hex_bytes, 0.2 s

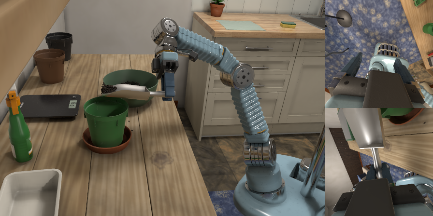R 40 407 843, 8 65 -76, -19 76 63, 21. L 540 477 494, 0 100 0, -80 0 60, 94. Camera 1420, 3 47 88, 100 -5 0

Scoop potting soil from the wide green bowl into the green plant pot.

8197C98487FA7C57BAFFF800800800800800800000
